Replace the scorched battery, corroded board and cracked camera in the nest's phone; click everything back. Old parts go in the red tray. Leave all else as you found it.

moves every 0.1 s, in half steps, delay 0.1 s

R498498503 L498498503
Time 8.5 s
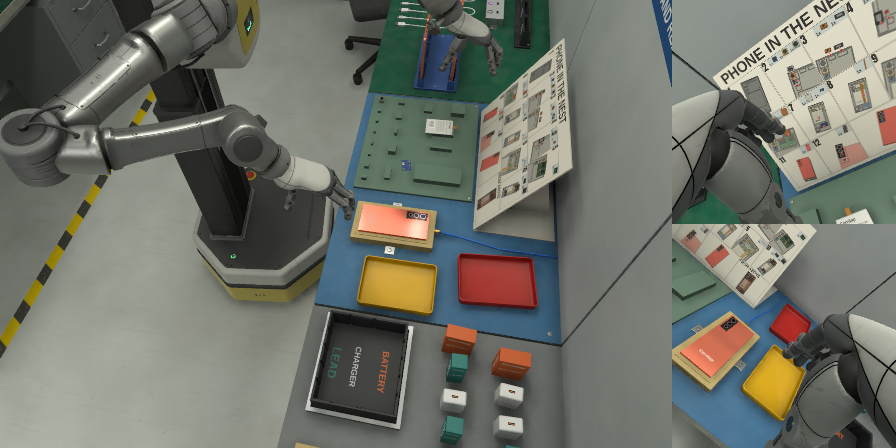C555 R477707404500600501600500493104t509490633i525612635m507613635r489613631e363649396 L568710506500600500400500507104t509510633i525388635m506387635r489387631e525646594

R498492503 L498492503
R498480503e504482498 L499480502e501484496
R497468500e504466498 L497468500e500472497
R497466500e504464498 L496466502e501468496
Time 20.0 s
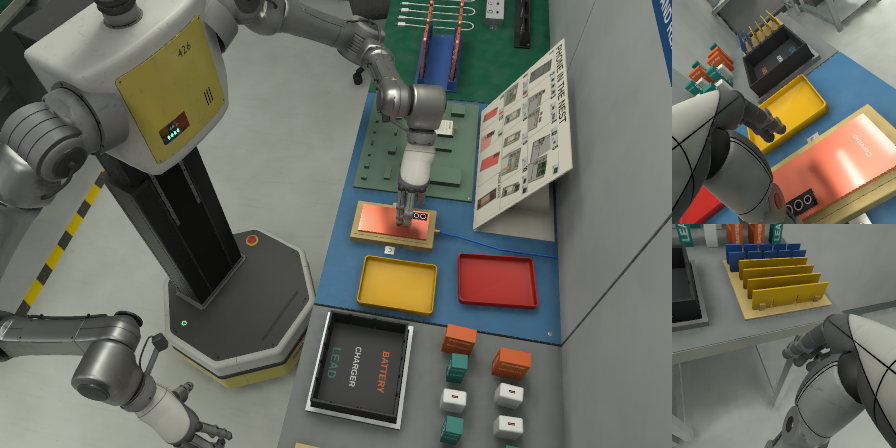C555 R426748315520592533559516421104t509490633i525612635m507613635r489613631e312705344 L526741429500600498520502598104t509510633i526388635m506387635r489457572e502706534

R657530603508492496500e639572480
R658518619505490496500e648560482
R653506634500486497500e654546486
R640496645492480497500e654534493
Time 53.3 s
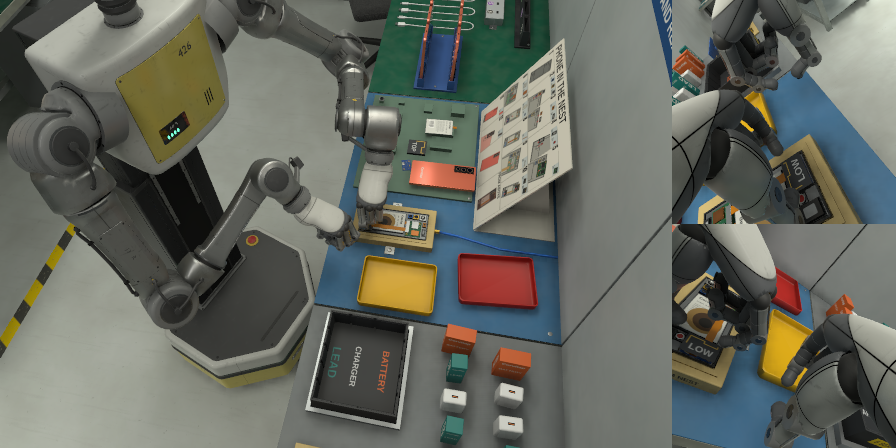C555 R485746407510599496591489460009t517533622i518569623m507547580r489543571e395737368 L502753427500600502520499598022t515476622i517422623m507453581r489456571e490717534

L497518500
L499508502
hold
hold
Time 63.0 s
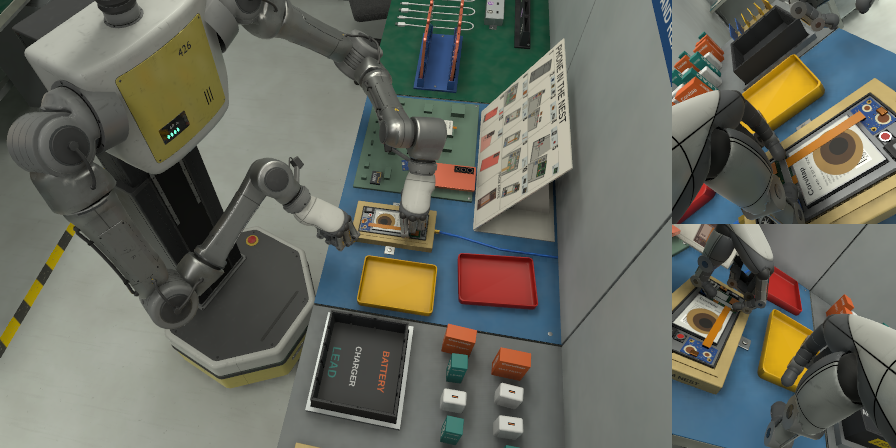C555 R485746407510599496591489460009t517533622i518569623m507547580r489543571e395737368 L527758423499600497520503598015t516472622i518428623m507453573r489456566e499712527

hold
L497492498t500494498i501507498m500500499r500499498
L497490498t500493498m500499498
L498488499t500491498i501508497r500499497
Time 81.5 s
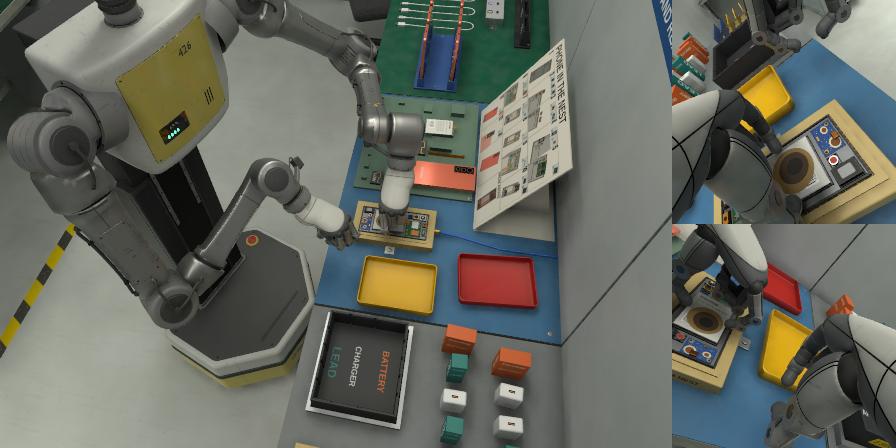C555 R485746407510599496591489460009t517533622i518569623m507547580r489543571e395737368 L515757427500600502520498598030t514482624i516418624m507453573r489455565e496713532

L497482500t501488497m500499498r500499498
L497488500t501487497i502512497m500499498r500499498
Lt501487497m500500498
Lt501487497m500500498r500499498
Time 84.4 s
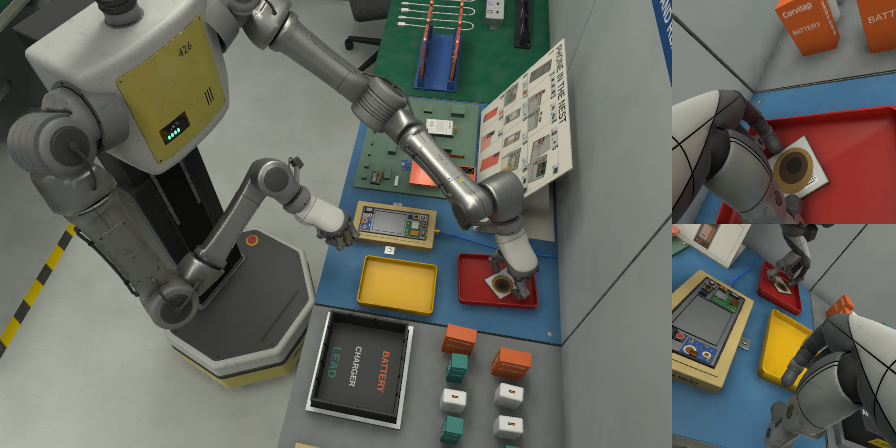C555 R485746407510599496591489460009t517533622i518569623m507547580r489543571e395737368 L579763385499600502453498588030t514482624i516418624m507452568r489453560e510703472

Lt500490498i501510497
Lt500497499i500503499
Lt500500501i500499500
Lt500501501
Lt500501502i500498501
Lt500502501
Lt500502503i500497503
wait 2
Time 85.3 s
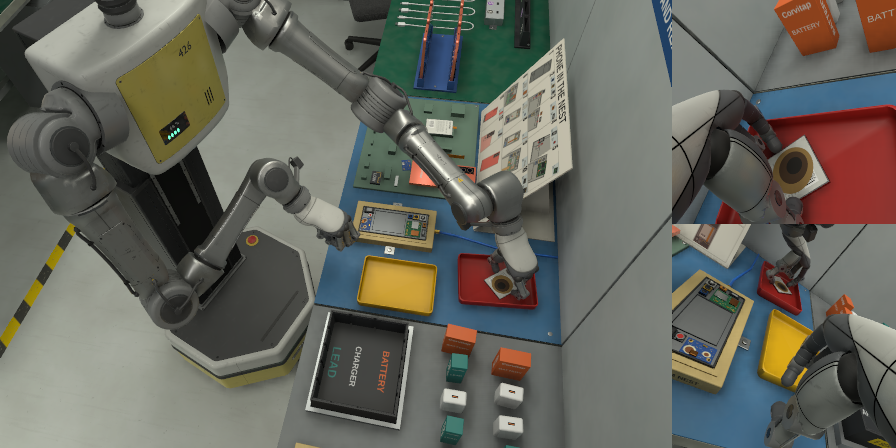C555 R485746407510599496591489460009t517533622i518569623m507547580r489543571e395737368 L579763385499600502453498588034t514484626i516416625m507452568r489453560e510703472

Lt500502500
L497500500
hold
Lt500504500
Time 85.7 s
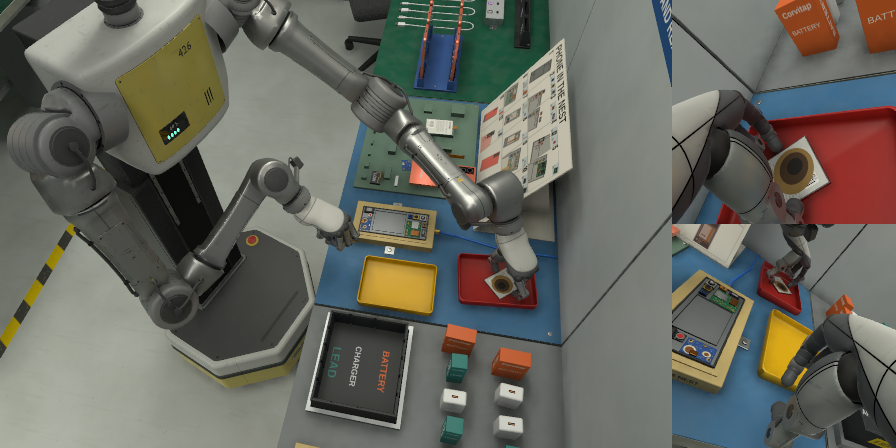C555 R485746407510599496591489460009t517533622i518569623m507547580r489543571e395737368 L579762385499600502453498588035t513485627i516414627m507452568r489453560e510703472

Lt499505500
Lt499506500
L497496500
L497482500t499504500
L493464503t500498501i499499500m500500501r500500501
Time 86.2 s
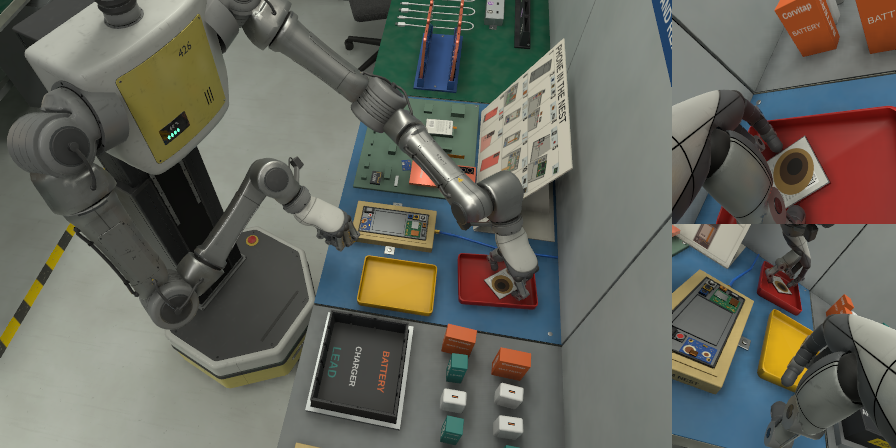C555 R485746407510599496591489460009t517533622i518569623m507547580r489543571e395737368 L579762385499600502453498588041t513491627i516414627m507452568r489453560e510703472

L478448511500504500500t501494500i500499501m500501506r500502505
L457444523500510500500t501492498i500502498m500501512r500503511
L432464538500516500500t502491495i501506497r500503510
L412488548499520502500t502491496i501509497
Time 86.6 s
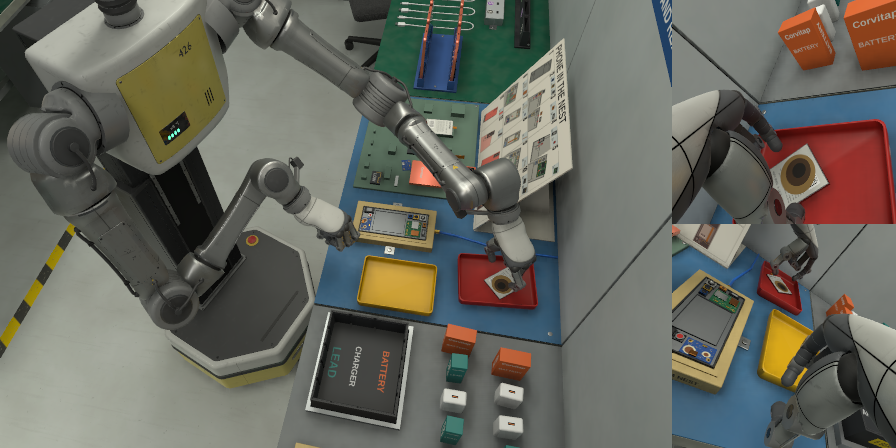C555 R485746407510599496591489460009t517533622i518569623m507547580r489543571e395737368 L574753387500600502456499590036t513486627i516414627m507453574r489455565e511704480

L403498551499520502500t502491497i501510498
L403498551500520503500t501493499i501509499
L403500551500522503500i501510500
L404500550500522503500t501496500i501505500
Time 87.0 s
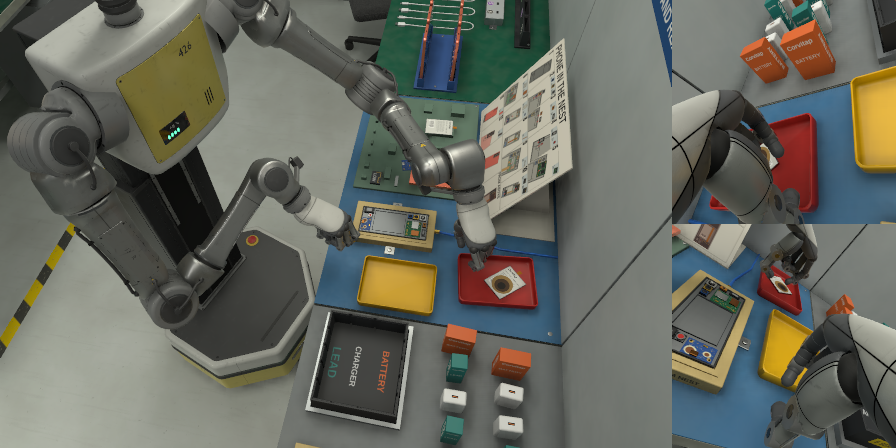C555 R485746407510599496591489460009t517533622i518569623m507547580r489543571e395737368 L555751398501600501469499595020t515476622i517425624m507453580r489457571e506712498

L403500551500522503500t501496500i501505500
L401500550500522503500t501493500i500504500
L401500550500522503500t501495500i500504500
L403500551500522503500t501495500
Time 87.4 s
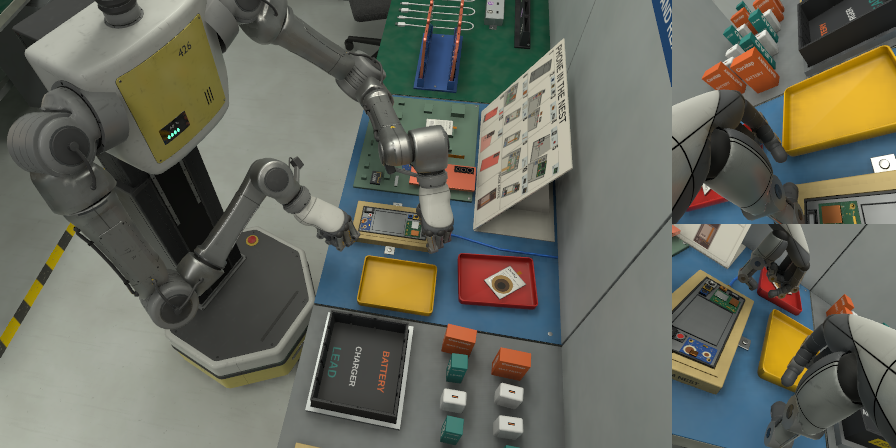C555 R485746407510599496591489460009t517533622i518569623m507547580r489543571e395737368 L534751409501600500484500599012t516471622i518432624m507453580r489457571e500716514

L403500551500522503500t500498500i500501500
L402502549500520503500t500497499i501504498r500500499
L405502548500520503500t500499500i500501500r500499500
L415502545502520501500t500499500i500501500r500499500
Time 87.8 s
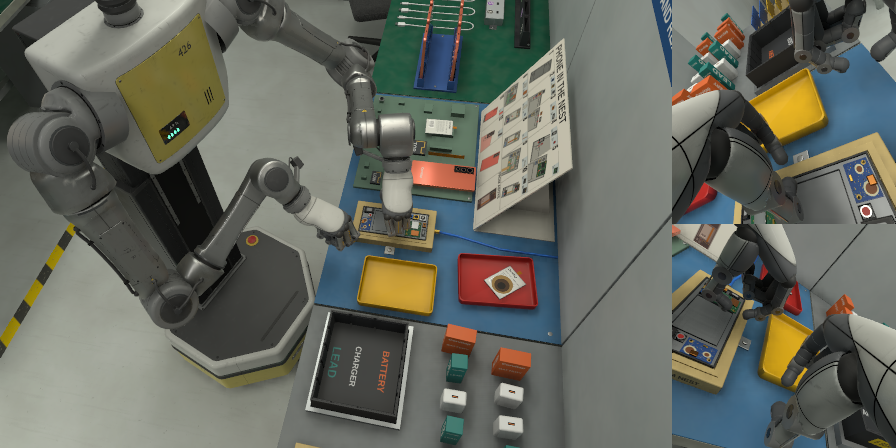C555 R485746407510599496591489460009t517533622i518569623m507547580r489543571e395737368 L513751420501600500500500600006t517466622i518435624m507453580r489457571e493718528

L439514531502514501500t500497499i500503499m500500499r500500499e474506530
L467524516500506503500t500499500i500499500m500500501r500501500
L487518505m500500501
L496506499t500500501r500500501
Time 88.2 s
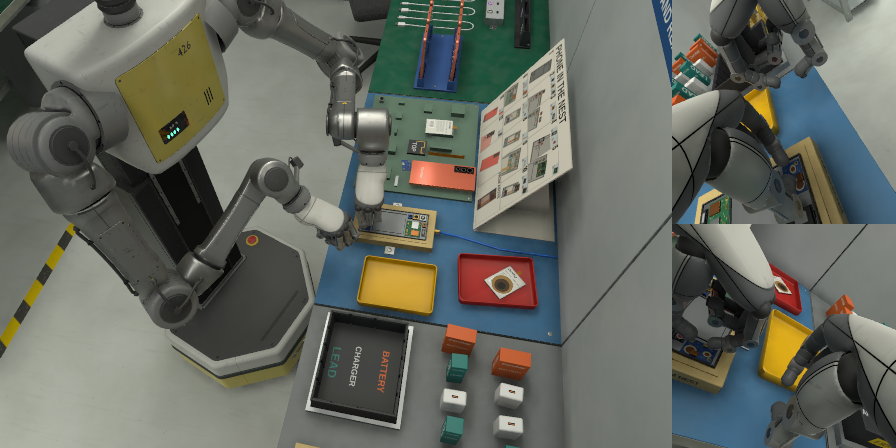C555 R485746407510599496591489460009t517533622i518569623m507547580r489543571e395737368 L501754427501600500509500600003t517464621i519437623m507453579r489456571e487719536

L498504499
L498508499
L497512500
L497512500
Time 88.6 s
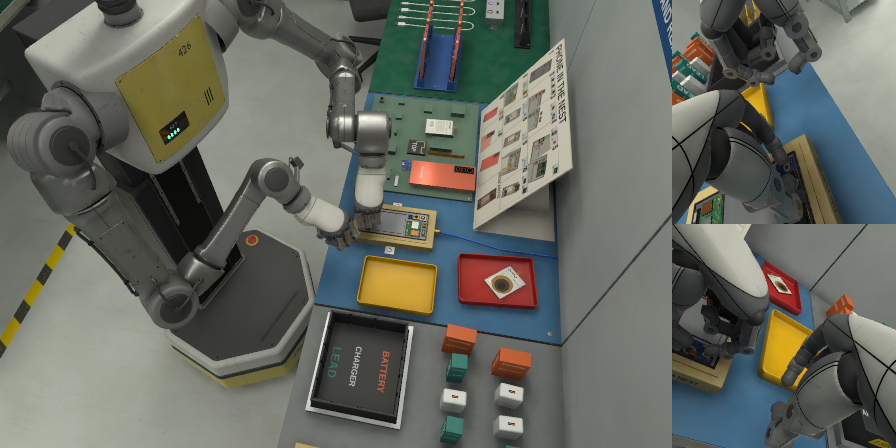C555 R485746407510599496591489460009t517533622i518569623m507547580r489543571e395737368 L500756427500600500510500600004t517464622i519435624m507453581r489456572e486719536

hold
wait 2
Lt500498500i500501500
Lt501495500i500504500
hold
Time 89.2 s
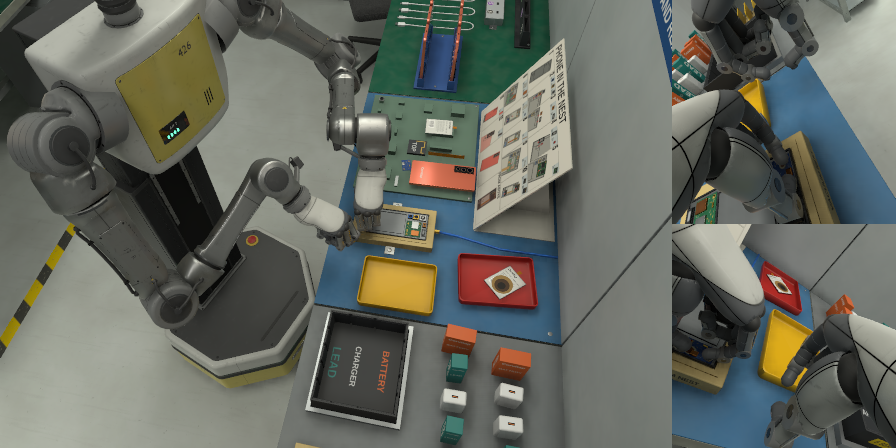C555 R485746407510599496591489460009t517533622i518569623m507547580r489543571e395737368 L500758427500600500510500600003t517464622i519435623m507453581r489456572e485719536

Lt501495500i500504500
Lt501495500i501505500
Lt501495500
Lt500500499i500505500
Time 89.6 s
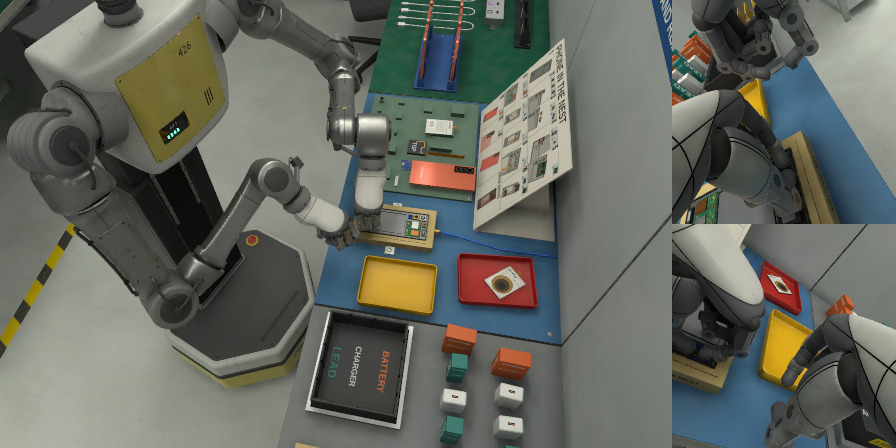C555 R485746407510599496591489460009t517533622i518569623m507547580r489543571e395737368 L500758428500600500510500600000t518459623i519439624m507453580r489456572e485719536

Lt500497498i500502498m500500499r500500499
Lt501494497i501504497m500500497r500500497
Lm500500496
Lt501492498i501504498r500500497
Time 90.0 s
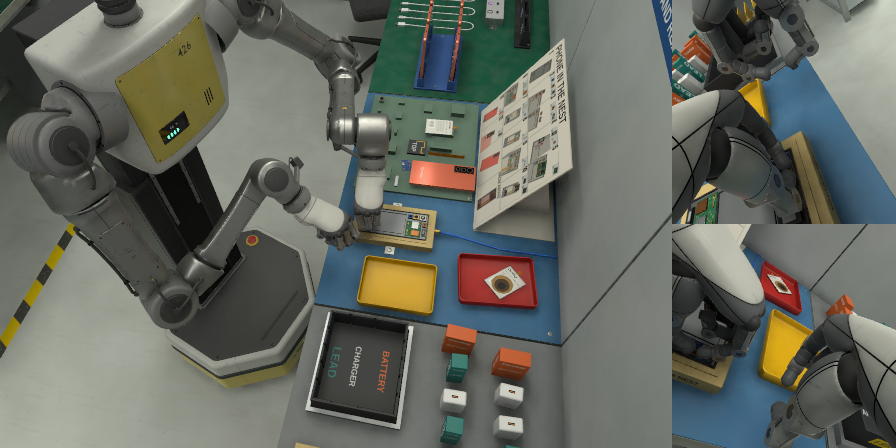C555 R485746407510599496591489460009t517533622i518569623m507547580r489543571e395737368 L500758427500600500510500600000t518459622i519440623m507453579r489456570e485719536

Li501506498m500500497r500500497
Lt501492497i501507497m500500497r500500497
Lt501491496m500500497r500500497
L497498498t501491496m500500497r500499497
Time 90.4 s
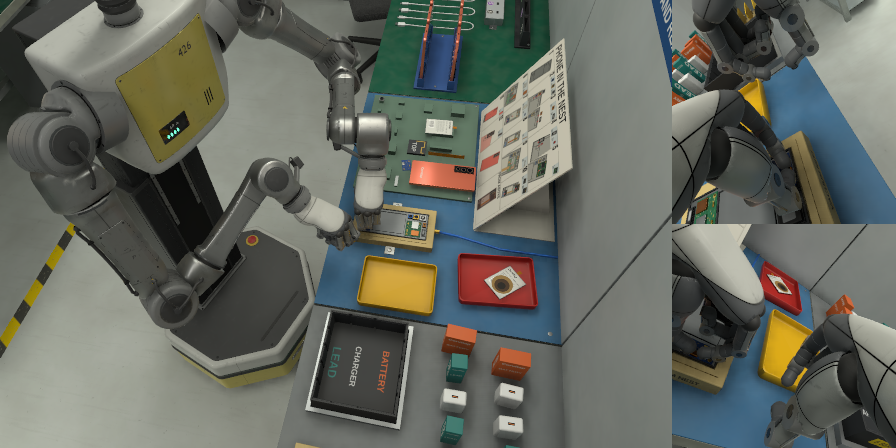C555 R485746407510599496591489460009t517533622i518569623m507547580r489543571e395737368 L500758428500600500509500600000t518458623i520440624m507453575r489456566e485719536

L497496498
L497494498t501491496m500500497r500499497
L497490498
L497486498m500500497r500499498
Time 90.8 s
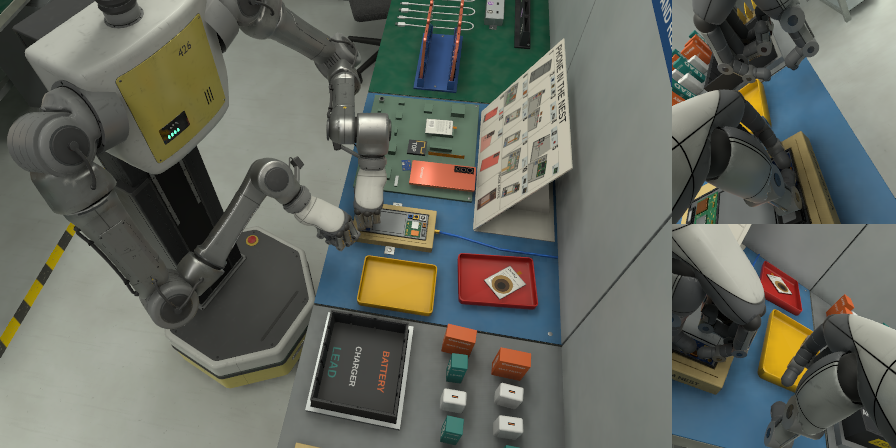C555 R485746407510599496591489460009t517533622i518569623m507547580r489543571e395737368 L500758428500600500509500600000t518458623i519440624m507453572r489455563e485719536

L498484499
L498482499t501492497i501508496m500499498r500499499
L497488500t501494498i501506497r500499499
Lt500496499i500504498m500499500
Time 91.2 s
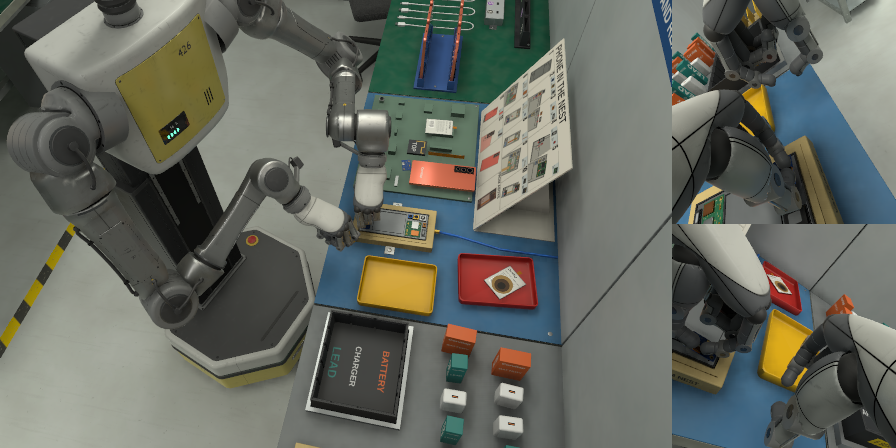C555 R485746407510599496591489460009t517533622i518569623m507547580r489543571e395737368 L500755427500600500510500600000t518458622i519440624m507452569r489454561e487719536

Lm500500502r500500502
Lr500501503
L500496497m500501503
L503488495
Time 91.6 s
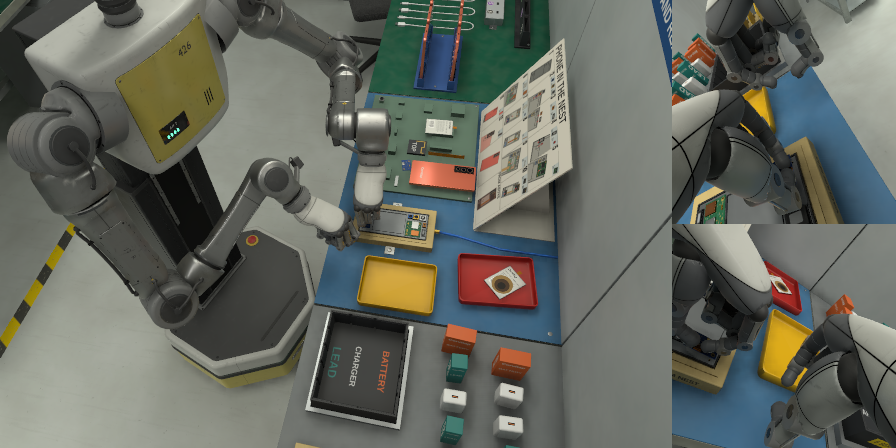C555 R485746407510599496591489460009t517533622i518569623m507547580r489543571e395737368 L500754428500600500510500600000t518458623i519440624m507452570r489454562e487718536

L512480489500502500500
L538484473
L562494458
L574498447
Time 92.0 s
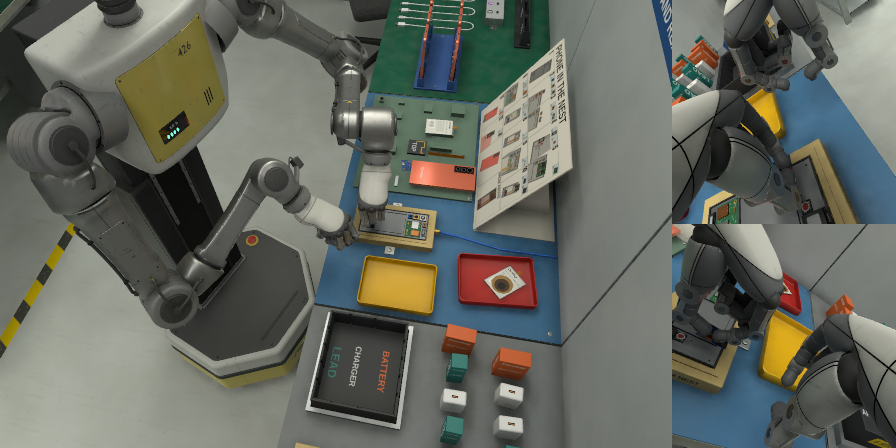C555 R485746407510599496591489460009t517533622i518569623m507547580r489543571e395737368 L505752425500600500510500599000t518458623i519440624m507453572r489455563e491717533

L581498444t501495498i501505497
L582496443500502497500t501494498i501506497m500499499r500500499
L581496444t501493497m500499498r500499498e539484430
L582496445i502507496m500499497e536484428
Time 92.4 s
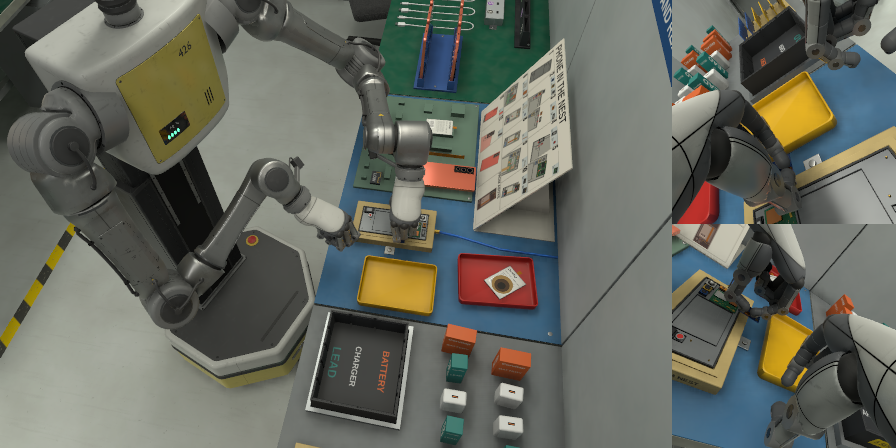C555 R485746407510599496591489460009t517533622i518569623m507547580r489543571e395737368 L522752413499600500511500599000t518458623i519440624m507453571r489455563e502713520

L581496444t501492497i502508496r500499498
L582496443498500499500t501492497
L582498443t501492497m500500499
L581498444500502497500t501492497
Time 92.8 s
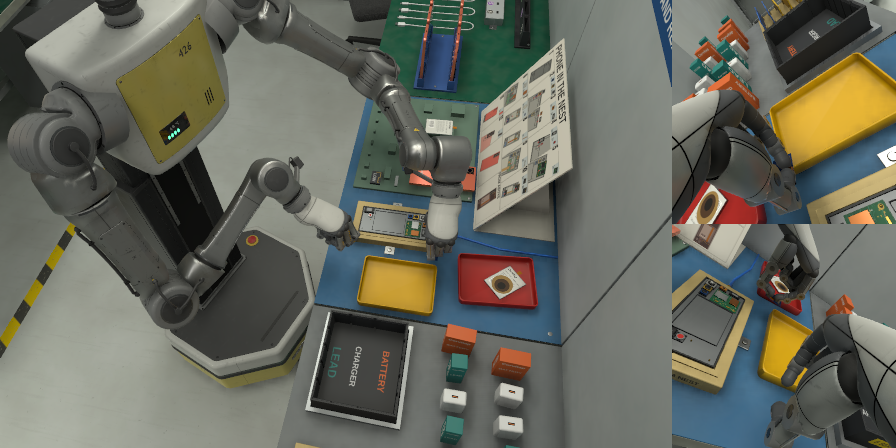C555 R485746407510599496591489460009t517533622i518569623m507547580r489543571e395737368 L541751400499600500512500599000t518458623i520440624m507452569r489453561e510708504

L578500448
L562512458
L541528470
L519540487
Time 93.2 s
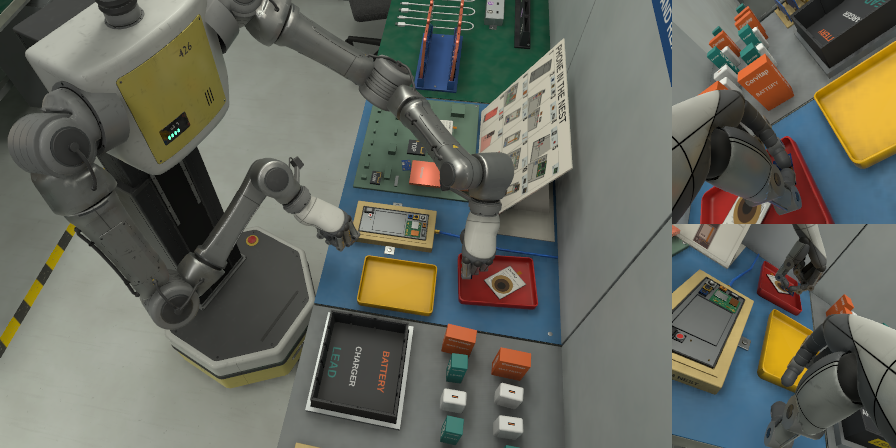C555 R485746407510599496591489460009t517533622i518569623m507547580r489543571e395737368 L557753389499600500513500599000t518458623i520440624m507452568r489453561e515701486

L504542498
L498536503
L496522502t501493497i500507496
L497510500t501496498i500505497
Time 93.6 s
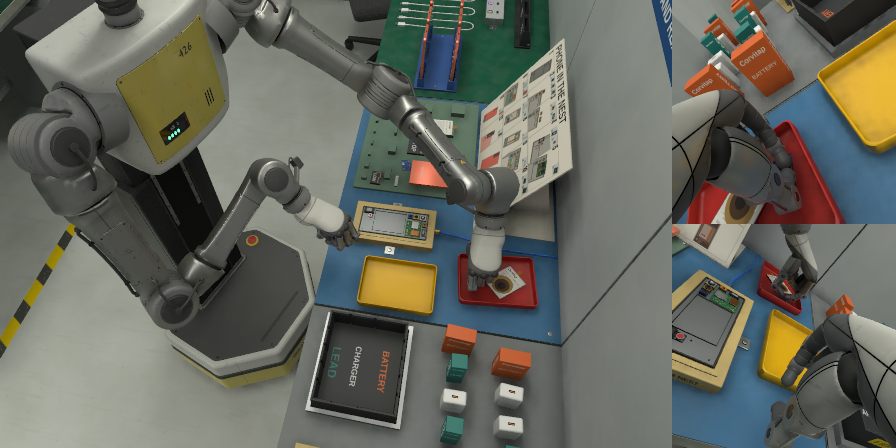C555 R485746407510599496591489460009t517533622i518569623m507547580r489543571e395737368 L560761387500600500513500599000t518458623i520440624m507452568r489453561e514702481

Lt501496499i500504498m500500502r500501501
Lm500500503r500501502
Lt501497499i501503499m500500502
Lt500499499i500501499m500500499r500499500
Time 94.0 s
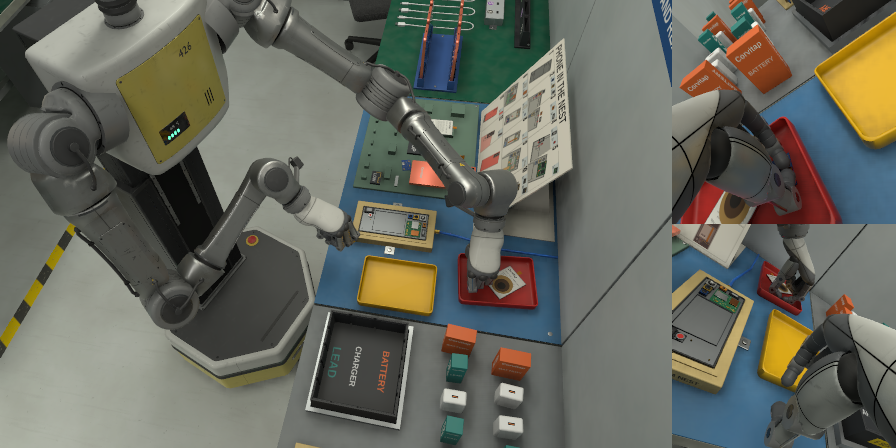C555 R485746407510599496591489460009t517533622i518569623m507547580r489543571e395737368 L560763387500600500513500599000t518458623i519440624m507452569r489454562e513702480

L497498500t500501500i500499500r500499498
Lm500500498
Lt500502500r500500499
Li500498500
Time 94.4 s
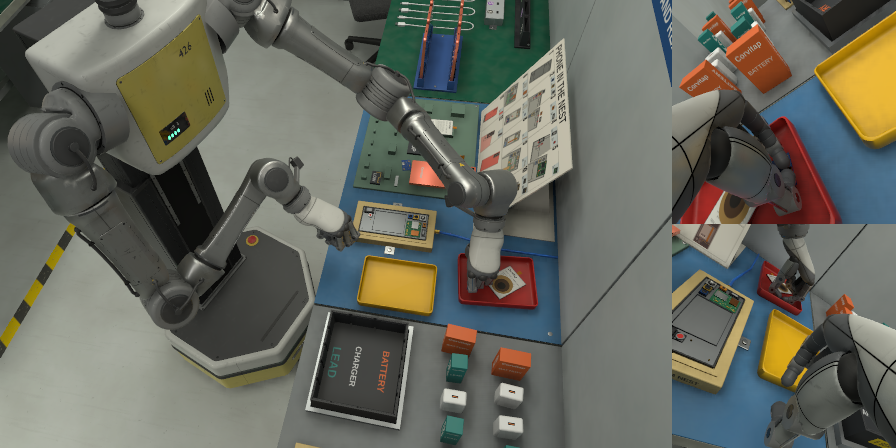C555 R485746407510599496591489460009t517533622i518569623m507547580r489543571e395737368 L560763387500600500513500599000t518459623i519439624m507452568r489453561e513702480

Lt499504500i499496500m500501503r500501503
Lt499505500i499495500m500501506r500501506
Lm500500506r500501506
Lm499500507r500501506
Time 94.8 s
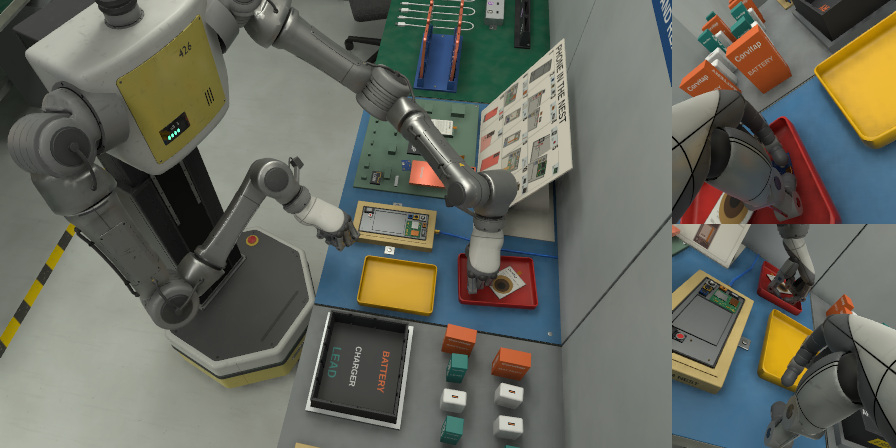C555 R485746407510599496591489460009t517533622i518569623m507547580r489543571e395737368 L560763387500600500513500599003t517463623i518435624m507453572r489455565e513702480

Lm499500506r500502505
Lm500501504
Lm500500502r500501502
Li500501500m500500502
hold
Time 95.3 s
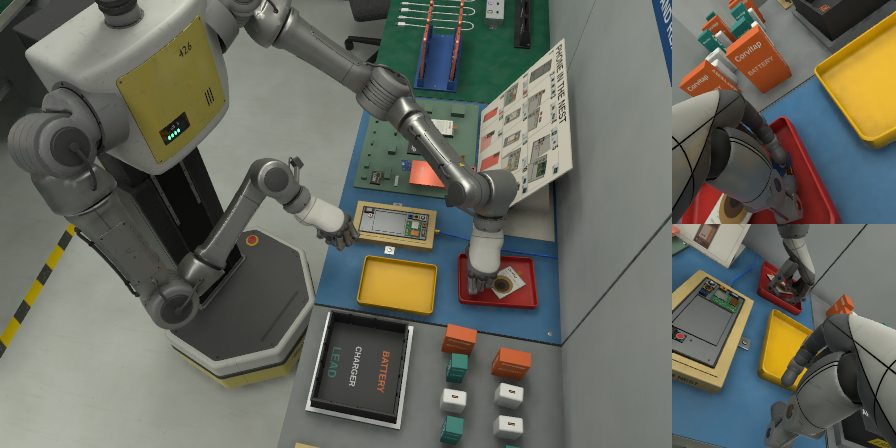C555 R485746407510599496591489460009t517533622i518569623m507547580r489543571e395737368 L560763387500600500513500599005t517465623i518433624m507453579r489457571e513702480

L497494500
L497482500
L496466502
L491448513
L482442529500502503500
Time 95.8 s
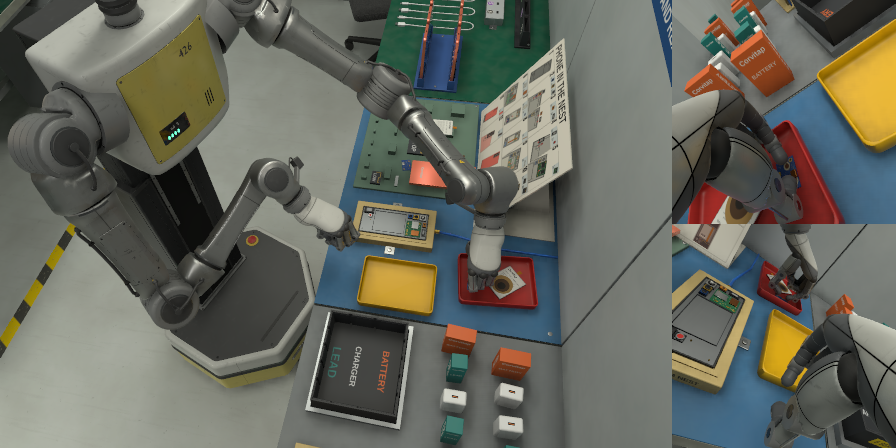C555 R485746407510599496591489460009t517533622i518569623m507547580r489543571e395737368 L560759387500600500513500599005t517465623i518434624m507453580r489457571e514702482

L469460554501504506500
L456486577501504508500
L451498588501504508500
L449500589503506510500
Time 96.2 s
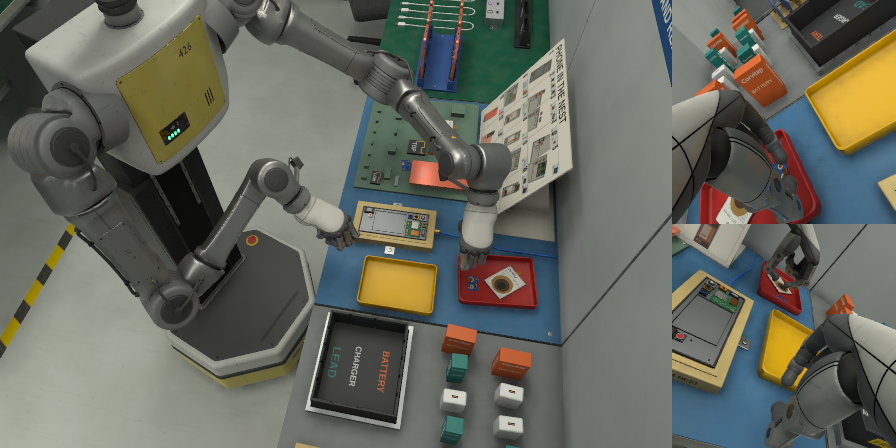C555 R485746407510599496591489460009t517533622i518569623m507547580r489543571e395737368 L554751398498600500515500599005t517465623i518434624m507453580r489457571e514702496

L451500588503506510500
L450500585503504510500
L451502583503504510500
L457504575501506508500
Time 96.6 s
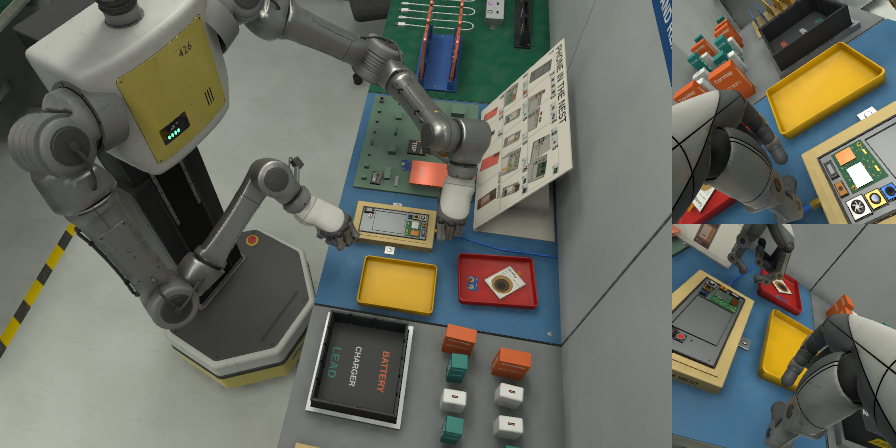C555 R485746407510599496591489460009t517533622i518569623m507547580r489543571e395737368 L544751417493600502518499598005t517465623i518434624m507453580r489457571e510705515

L470516550501504508500
L484530523
L494528505
L497518500
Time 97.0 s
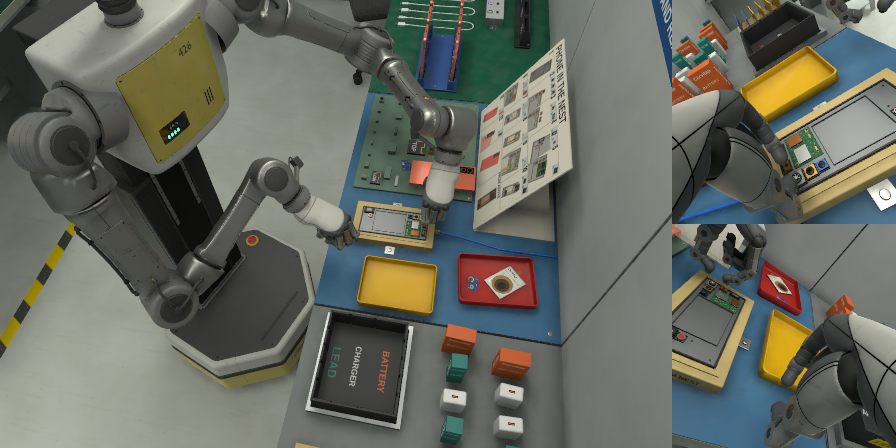C555 R485746407510599496591489460009t517533622i518569623m507547580r489543571e395737368 L537755428488599503520500598005t517465623i518434624m507453580r489457571e506705525

L497508500
hold
hold
Lt500497500i500502500
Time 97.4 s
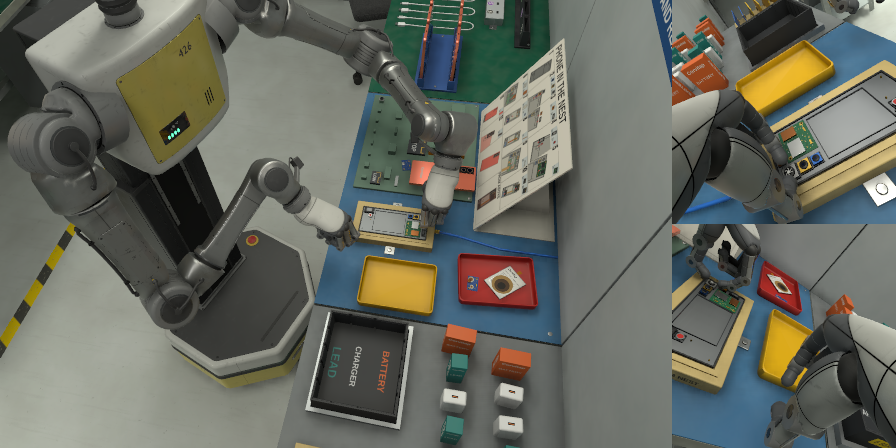C555 R485746407510599496591489460009t517533622i518569623m507547580r489543571e395737368 L537757428488599503521500598005t517465623i518434624m507453580r489457571e506706525

Lt501494500i501505500
hold
Lt500498499i500505500
Lt501497499i500501500
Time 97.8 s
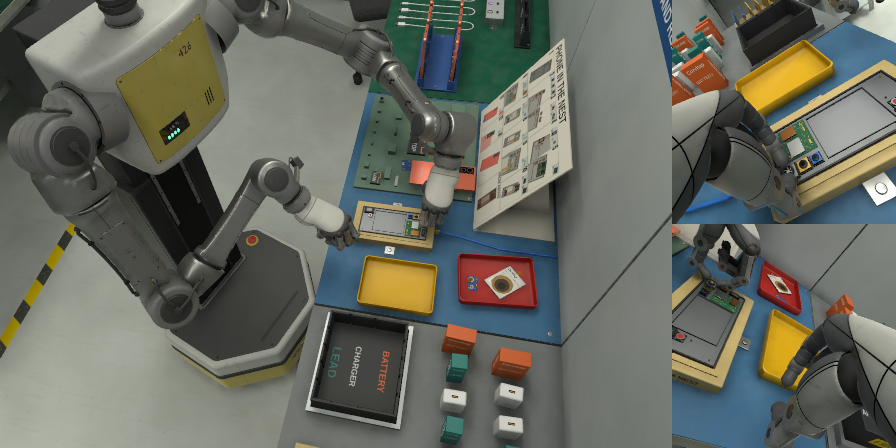C555 R485746407510599496591489460009t517533622i518569623m507547580r489543571e395737368 L537758429488599503520500598000t518462623i519437624m507453580r489457571e506706525

Lt501491497i501507497m500500499r500500499
Lt502484494i503513493m500500497r500500497
Lt502479491i503517490m500500496
Lt502480491r500500497
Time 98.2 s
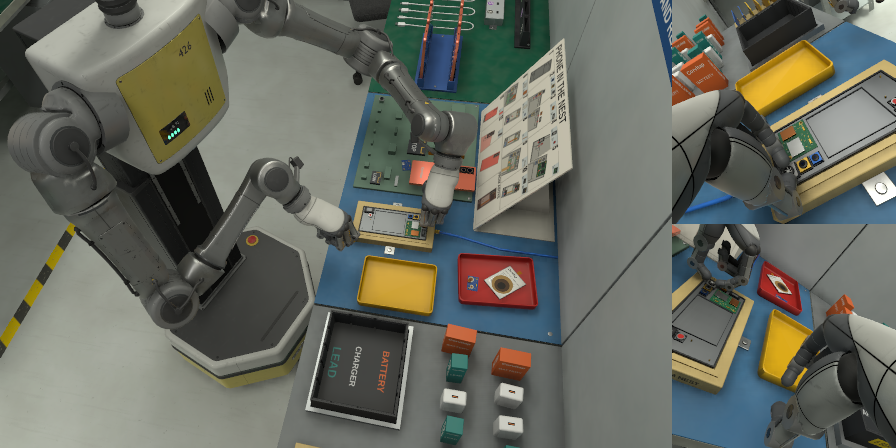C555 R485746407510599496591489460009t517533622i518569623m507547580r489543571e395737368 L537758429488599503520500598000t518462623i519437624m507453579r489457570e506706525

Lt502480491i501518489m500500497r500500497
Lt502480491i497515491m500500497r500500497
L497496498t503480491m500500497r500500497
Lt503479491m500500497r500499497
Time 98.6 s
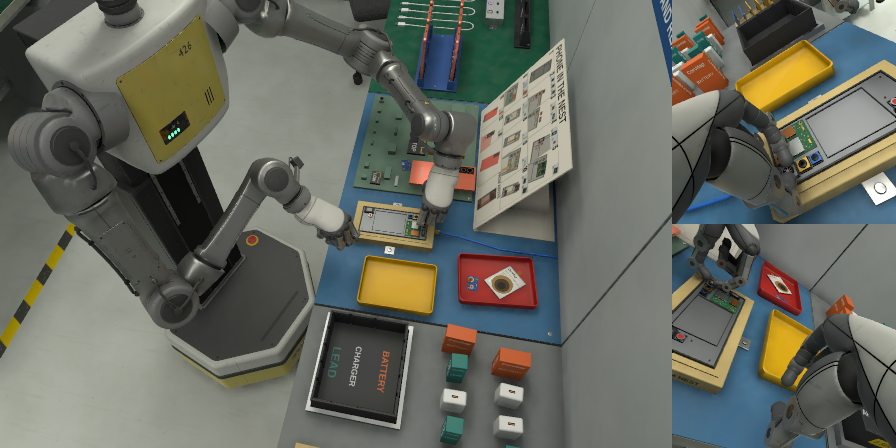C555 R485746407510599496591489460009t517533622i518569623m507547580r489543571e395737368 L537758429488599503520499598000t518461623i523440624m507453575r489457566e506706525

hold
L497494498m500500497r500499497
hold
L498494496t505480490i496515490m500499497r500499498
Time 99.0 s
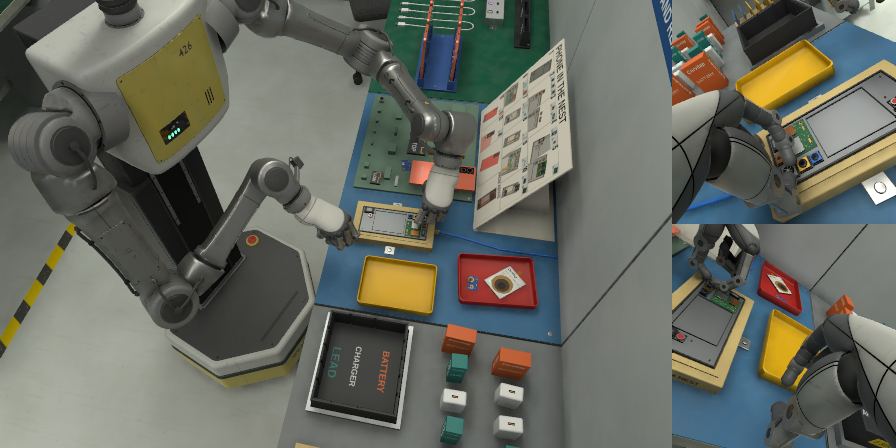C555 R485746407510599496591489460009t517533622i518569623m507547580r489543571e395737368 L537757429488599503520499598000t518460623i527441623m507453571r489456563e506706525

L498492496
hold
L500492497t506479490i503515492m500499499r500499499
hold
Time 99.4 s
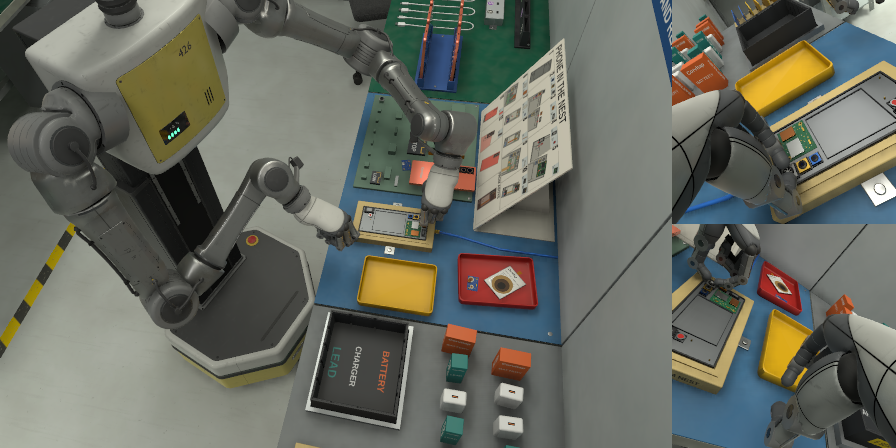C555 R485746407510599496591489460009t517533622i518569623m507547580r489543571e395737368 L537757429488599503520499598000t518461624i519439624m507452568r489455561e506706525

L500490497
Lt502482492i501511494
Lt502483492
L493494495t502483493
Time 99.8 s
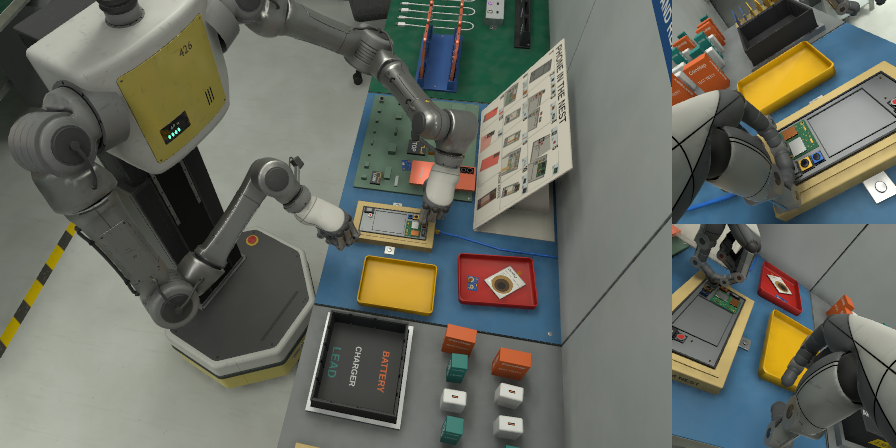C555 R485746407510599496591489460009t517533622i518569623m507547580r489543571e395737368 L538757429488599503520499598000t519456622i522446621m507452568r489454560e506706526

L495494497t502482492
Lt502483492
L498494499t502483492i503512493
Lt503486494i502510495m500499499r500499499
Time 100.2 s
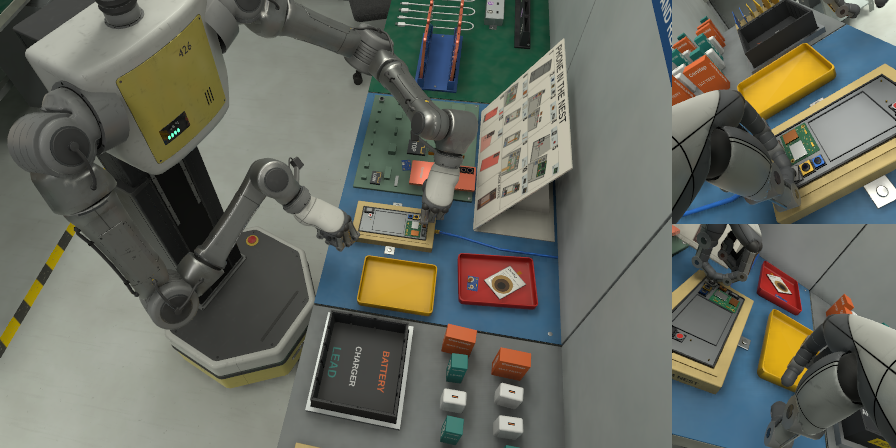C555 R485746407510599496591489460009t517533622i518569623m507547580r489543571e395737368 L537756428488599503521500598000t519455622i520445621m507452568r489454560e506706525

L497496500t502492497i501504498m500499497r500499498
Lt500499499i500498501
Lt500500499i500497501m500501500r499500500
L500490500t500502500i500496501m500501504r500501503
